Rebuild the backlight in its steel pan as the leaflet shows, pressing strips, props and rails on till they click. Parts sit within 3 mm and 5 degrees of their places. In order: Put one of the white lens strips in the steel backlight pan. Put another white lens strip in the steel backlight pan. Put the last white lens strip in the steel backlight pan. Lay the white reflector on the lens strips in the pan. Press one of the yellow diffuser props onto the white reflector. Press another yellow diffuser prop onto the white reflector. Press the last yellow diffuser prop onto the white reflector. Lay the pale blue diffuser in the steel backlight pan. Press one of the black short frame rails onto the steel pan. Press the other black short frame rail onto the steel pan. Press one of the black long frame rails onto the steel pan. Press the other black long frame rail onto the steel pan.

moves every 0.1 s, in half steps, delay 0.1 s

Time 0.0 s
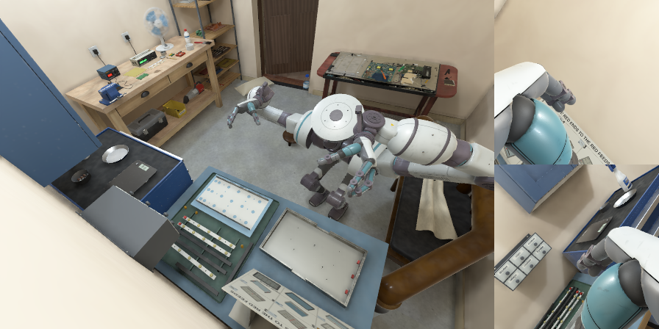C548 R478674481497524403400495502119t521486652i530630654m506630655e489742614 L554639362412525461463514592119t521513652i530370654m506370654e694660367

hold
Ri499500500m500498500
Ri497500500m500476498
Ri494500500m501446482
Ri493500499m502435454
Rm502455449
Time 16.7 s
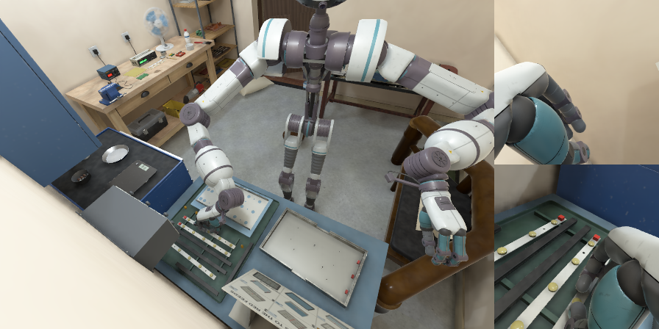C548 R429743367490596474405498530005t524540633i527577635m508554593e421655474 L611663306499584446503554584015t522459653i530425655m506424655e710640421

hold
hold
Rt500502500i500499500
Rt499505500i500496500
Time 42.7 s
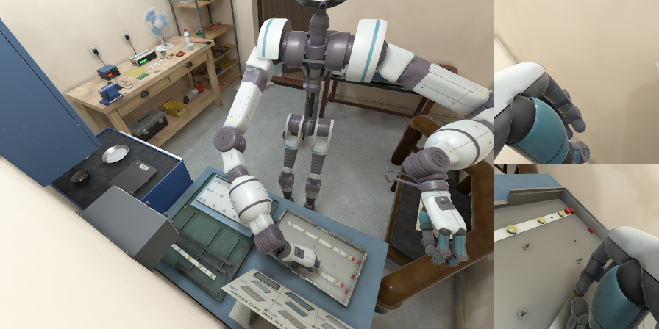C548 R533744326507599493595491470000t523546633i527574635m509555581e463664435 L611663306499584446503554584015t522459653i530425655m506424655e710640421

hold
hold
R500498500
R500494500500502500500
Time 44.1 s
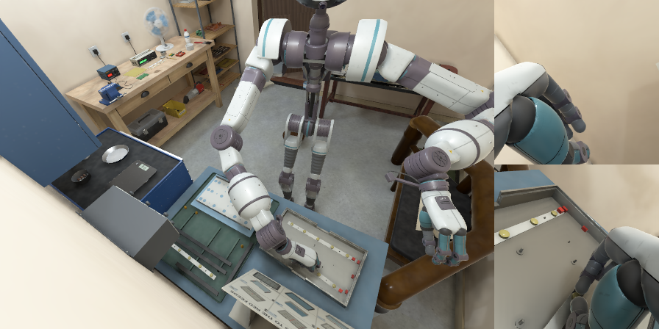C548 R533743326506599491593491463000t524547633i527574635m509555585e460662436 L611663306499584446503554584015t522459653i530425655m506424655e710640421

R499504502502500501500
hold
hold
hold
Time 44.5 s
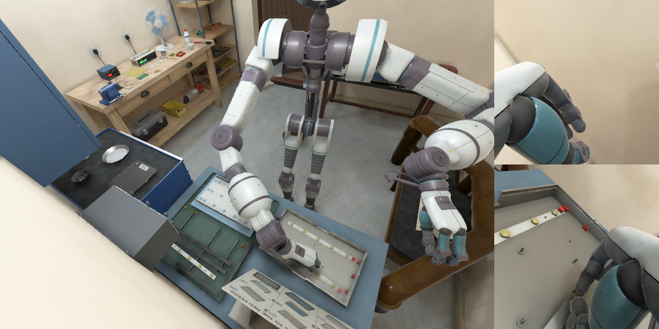C548 R533743326505599491593492463000t524547633i527574635m509555585e460662436 L611663306499584446503554584015t522459653i530425655m506424655e710640421

R502502501496496500500
R500502500491492500500
R500502500488490501500
R500500500488492501500
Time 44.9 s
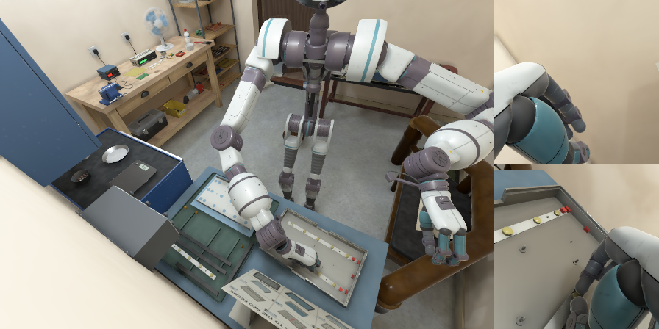C548 R533743326505599487594490468000t524547633i527574635m509555585e460663437 L611663306499584446503554584015t522459653i530425655m506424655e710640421

R500500500493494501500
R499502502
hold
hold
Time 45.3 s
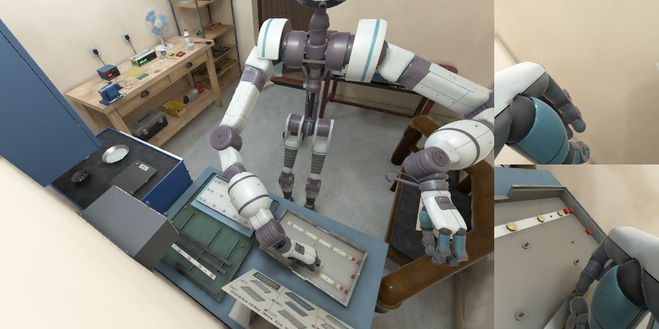C548 R533743326505598483595490470000t524547633i527574635m509555585e459664438 L611663306499584446503554584015t522459653i530425655m506424655e710640421

hold
hold
hold
R500498500
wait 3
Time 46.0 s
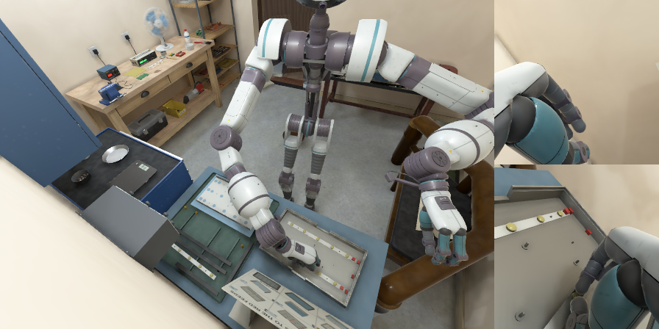C548 R533743326505598484595490470000t524547633i527574635m509555585e459664438 L611663306499584446503554584015t522459653i530425655m506424655e710640421

R500504500
R500506500498500499500
R500508500
R500508500
R500508500
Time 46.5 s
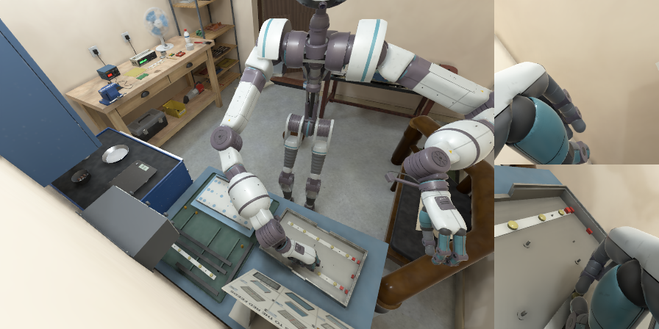C548 R533744326506598483595489470000t524547633i527574635m509555585e459665438 L611663306499584446503554584015t522459653i530425655m506424655e710640421

R500510500
R500514500
R500518500
R500524500
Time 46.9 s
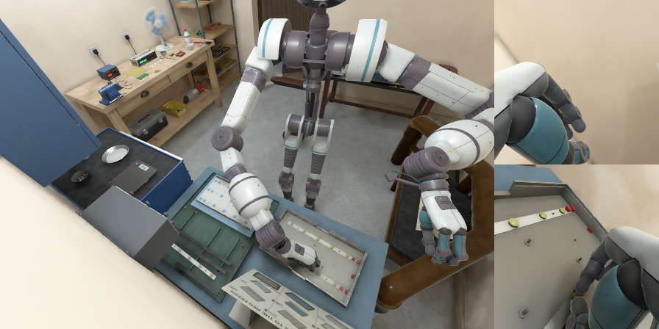C548 R533745325506598483595489470000t524547632i527574635m509555585e460665438 L611663307499584446503554584015t522459653i530425655m506424655e710640421

R500530500t499502500
R500530500t500502500
Rt500503500i500497500m500500499
R500520500m500500498
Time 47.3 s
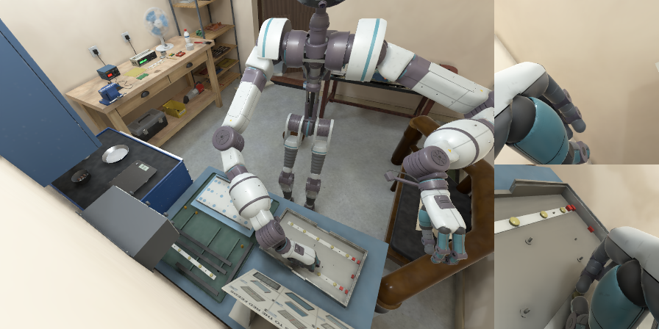C548 R533746325506598483595489470000t524547631i527575634m509555585e461666438 L611663307499584446504554584015t522459653i530425655m506424655e710640421

R500510500m500500497e496498500
R500500500e493494501
R500494500e493492501
R500494500
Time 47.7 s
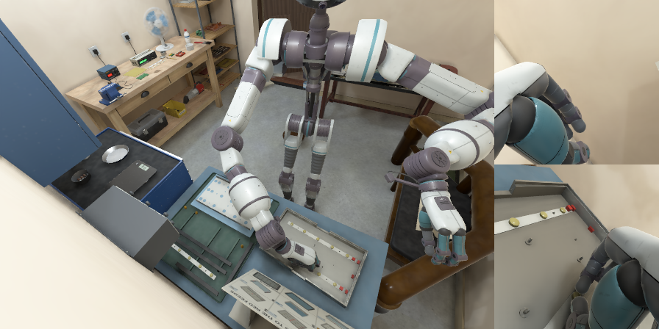C548 R533745326506598483595489470000t524547633i527574635m509555582e460665438 L611664306499584446504554584015t522459653i530425655m506424655e710640421

R500494500
Rt500502499
Ri500498499m500500501
Rm500500502
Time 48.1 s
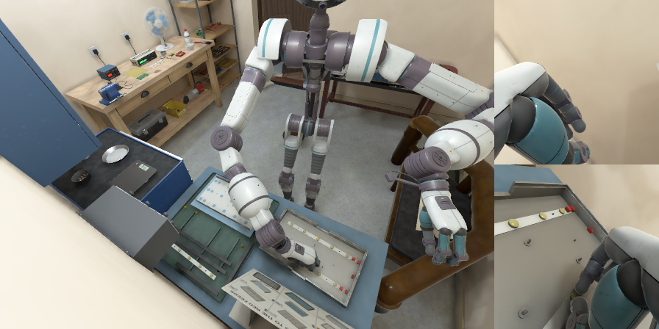C548 R533744325506598483595489470000t524547633i527574636m509555582e459664438 L611663306499584446503554584015t522459653i530425655m506424655e710640421

Ri500499500m500500501
R500504500t500498501i500501501
Rt500497501i500502501
Rt500497501i500503501
Rt500497500
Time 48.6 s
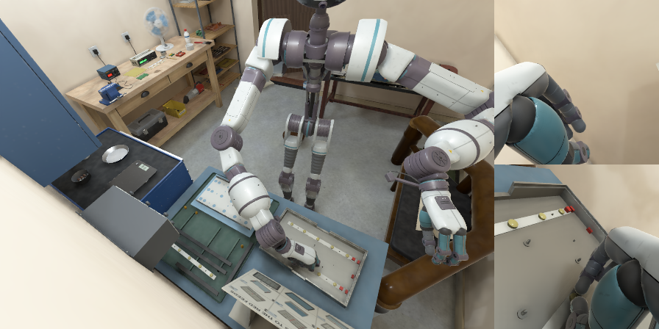C548 R533745325506598483595489470000t524546633i527574636m509555583e460664438 L611663306499584446503554584015t522459653i530425655m506424655e710640421

Rt500495500i499503500m500499503
Rt500495500m500499506
Ri500501499m500500507
Rt500498500m500500506
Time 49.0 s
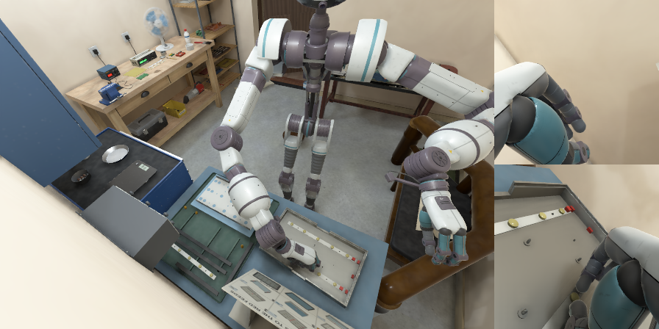C548 R533745325506598483595489470004t524541633i526577636m509554589e460664438 L611663306499584446503554584015t522459653i530425655m506424655e710640421

hold
Rm500500502
R500502500
R500494500
R502478501
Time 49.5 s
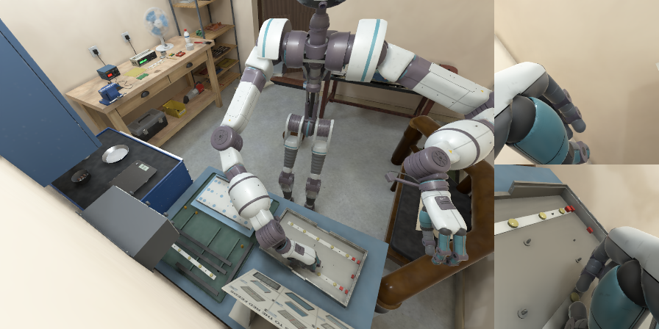C548 R533744325506598483595489470005t524540633i527577635m509554592e460664438 L611663306499584446503554584015t522459653i530425655m506424655e710640421

R495458497502506501500
R485448490504518506500
R477450484504530509500
R475456483504536509500e467448490
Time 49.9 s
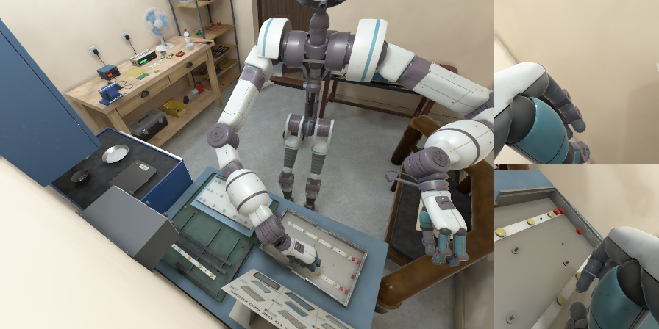C548 R530735324501599484591493460005t524540633i527577635m509554592e455658437 L611663306499584446503554584015t522459653i530425655m506424655e710640421

R475460487505538507500
R478456491504540506500
R481452497500540504500
R483450503498540504500
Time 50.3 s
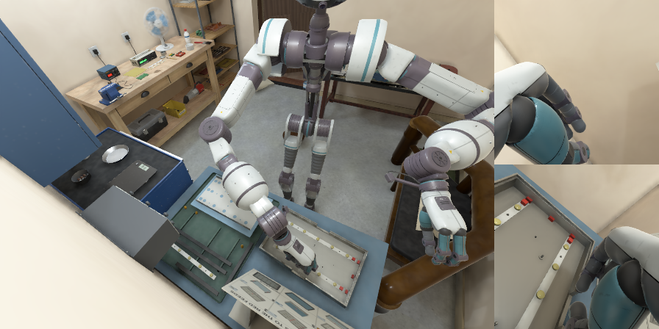C548 R525726322492599487577498437005t524540633i527577635m509554592e448649436 L611663306499584446503554584015t522459653i530425655m506424655e710640421

R487450512496540503500
R488450519497542501500
R491454527498542499500
R489458530497542496500
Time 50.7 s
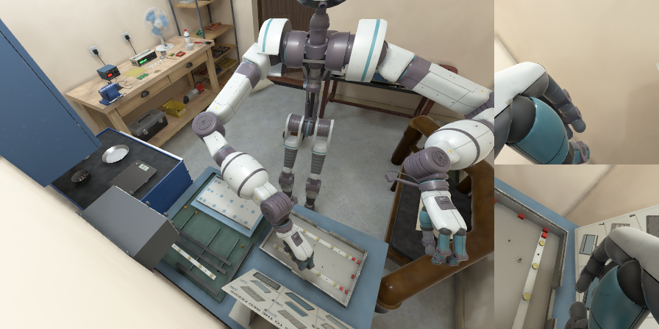C548 R522717325488599489556497417005t524540633i527577635m509554592e442646440 L611663306499584446504554584015t522459653i530425655m506424655e710640421

R488464532498540495500
R483472534501540494500e478510525
R481480533501540494500e484510523
R476486530501540494500
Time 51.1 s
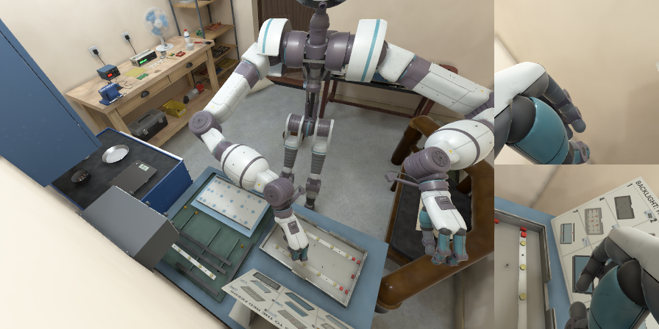C548 R519710332490599491531495405005t524540633i527577635m509554592e437648446 L611663306499584446503554584015t522459653i530425655m506424655e710640421

R473494527501540494500
R468498519504540493500
R463504515504540493500
R461504510504540493500
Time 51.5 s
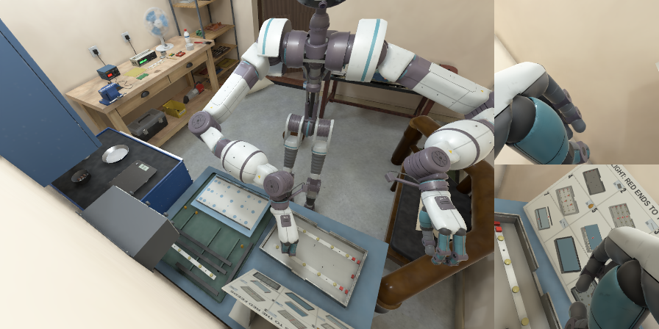C548 R513709336494600495503495400005t524540633i527577635m509554592e436653450 L611663307499584446504554584015t522459653i530425655m506424655e710640421

R458508508504540493500e497514510
R456510502504540493500e498512508
R452512498501540494500e501512507
R451514495501540494500
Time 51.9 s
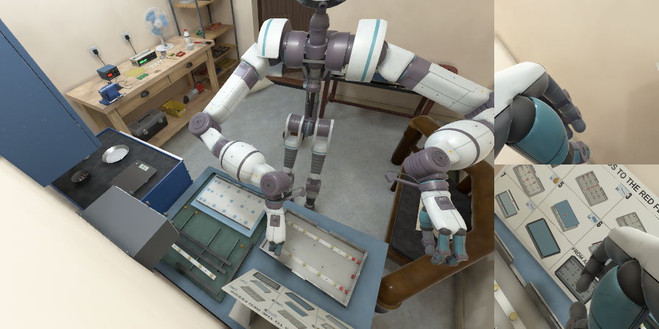C548 R504711337499600497475497403005t524540633i527577635m509554592e435656453 L611663306499584446503554584015t522459653i530425655m506424655e710640421

R446516495501540494500
R445516492500540496500
R442516491500540496500
R443516489500540496500
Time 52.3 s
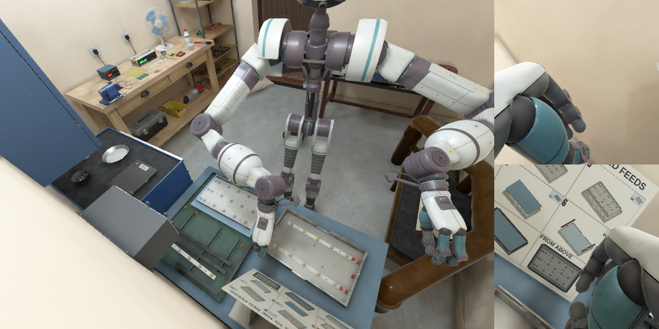C548 R494714336503600497449499414005t524540633i527577635m509554592e436659454 L611663306499584446503554584015t522459653i530425655m506424655e710640421

R439516487498540495500e506508501
R439516487497540496500e507508499
R435518487497542496500e507508499
R436520490497542496500
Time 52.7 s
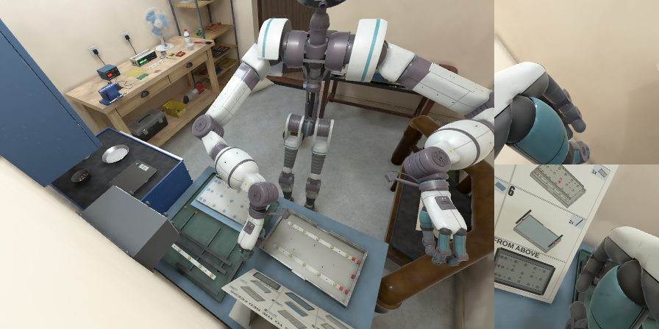C548 R481717334506600495427501432005t524540633i527577635m509554592e438661455 L611663306499584446504554584015t522459653i530425655m506424655e710640421

R434518489496540498500
R432516488496540500500
R430516491496540500500
R429518493494540499500
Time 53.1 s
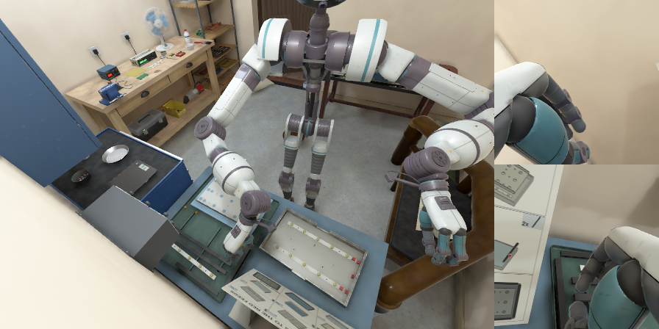C548 R468721331506599491411501455005t524540633i527577635m509554592e440664454 L611663306499584446503554584015t522459653i530425655m506424655e710640421

R428518495494540499500e507504495
R428518495494540499500
R428516495493540501500
R428518500495542502500
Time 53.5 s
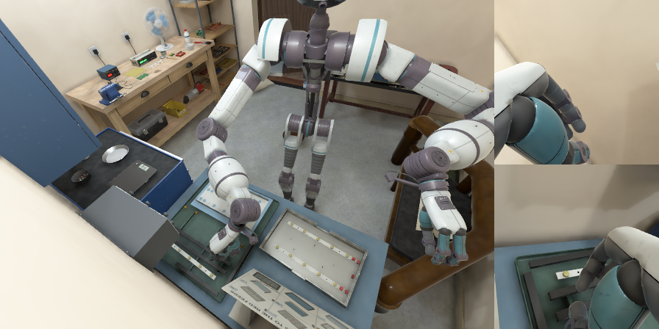C548 R453724330504599485402501481005t524540633i527577635m509554592e441665454 L611663306499584446503554584015t522459653i530425655m506424655e710640421

R427518503494542504500
R424516504492540503500e509500491
R425518507492540503500e508500493
R426516509493540505500e510500489
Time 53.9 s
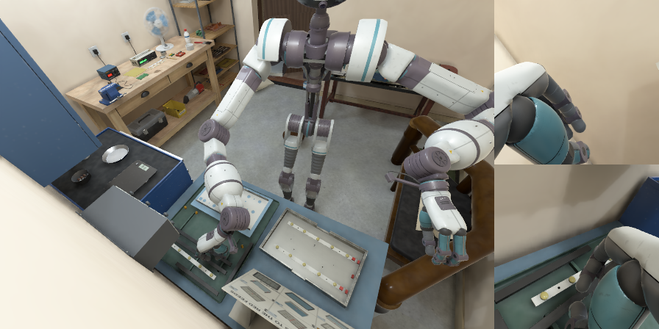C548 R438727331499598480400500509005t524540633i527577635m509554592e443665452 L611663306499584446503554584015t522459653i530425655m506424655e710640421

R428518513493540505500e512504490
R427518515493540505500e512502490
R426514518493540505500e512500490
R427516524492540507500e512500490
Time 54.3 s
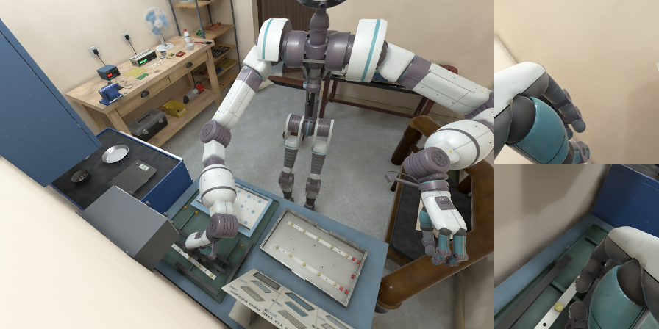C548 R423731334490597477407499536005t524540633i527577635m509554592e445666450 L611663306499584446503554584015t522459653i530425655m506424655e710640421

R435524523494536508500e513502488
R445536519495530506500
R464536513497522505500
R481520506
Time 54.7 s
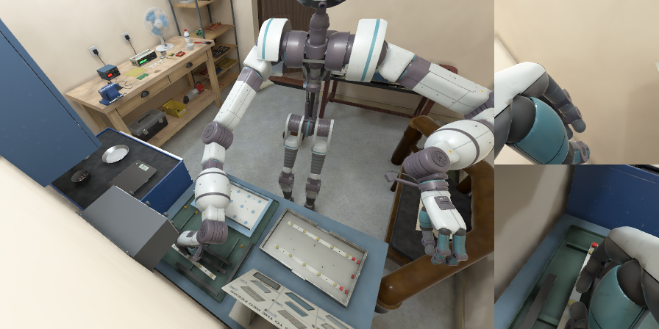C548 R411737338482595477417498556005t524540633i527577635m509554592e448667448 L611663306499584446504554584015t522459653i530425655m506424655e710640421

R496502500499502502500
hold
hold
R500514500
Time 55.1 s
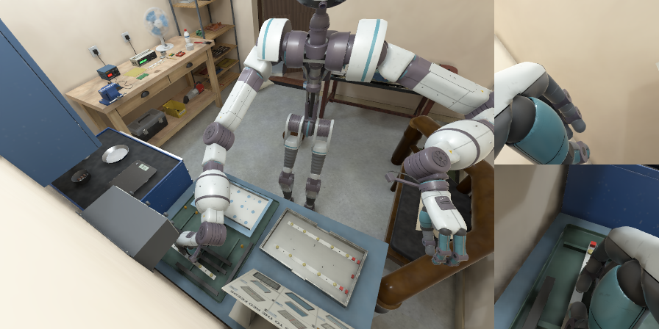C548 R410738338481595476418497557005t524540633i527577635m509554592e449667448 L611663307499584446503554584015t522459653i530425655m506424655e710640421

R500528500
R502536501
R502528501
R500514500
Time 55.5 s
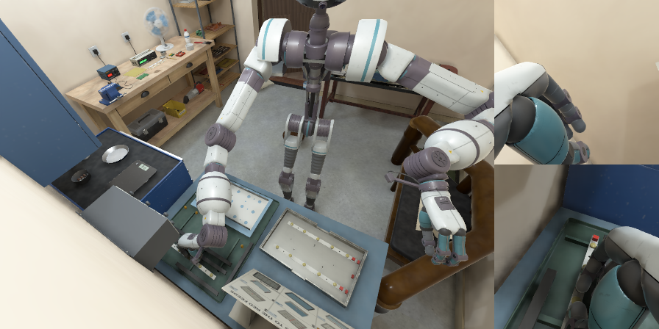C548 R410743338481595476418497556005t524540633i527577635m509554592e451668447 L611663306499584446503554584015t522459653i530425655m506424655e710640421

hold
hold
Rt500501500i500498500
R500504500t499504500i500495500
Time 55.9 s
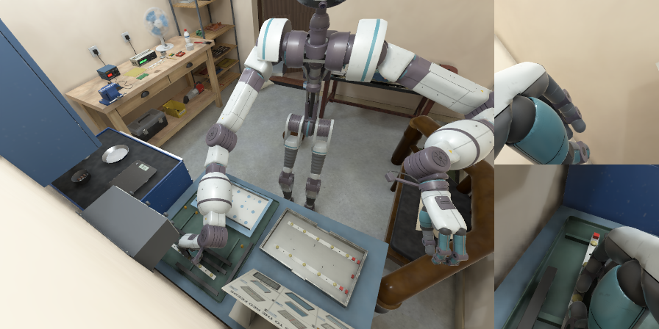C548 R411743338481595476418497556005t524540633i527577635m509554592e451669447 L611663307499584446503554584015t522459653i530425655m506424655e710640421

hold
Rt500504501i501495500
Ri500501500
Rt500503501i500501500
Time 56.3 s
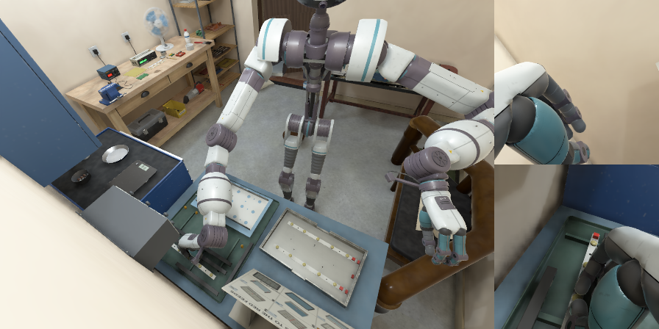C548 R410743338481595476418497557000t524544633i527573636m509554592e451669447 L611663307499584446504554584015t522459653i530425655m506424655e710640421

Rt500503500
Rt500503500
Rt500504500
hold
Rt500500499i500498499
R497504501t500501498i501495498m500500497
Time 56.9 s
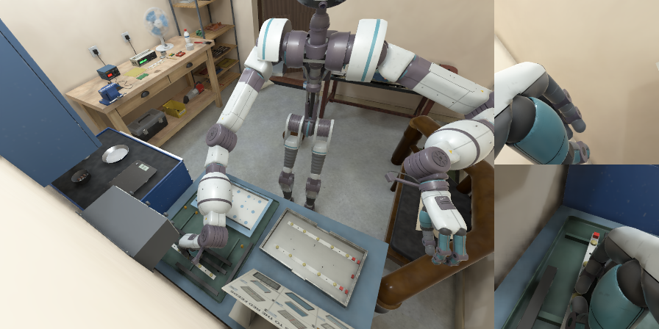C548 R411743338481595476418497556000t525547633i527575636m509554592e451669447 L611663307499584446503554584015t522459653i530425655m506424655e710640421

Rm500499496
R500496500m500500496
R500488500i500497499m500500496
R498476499i500498499m500500496
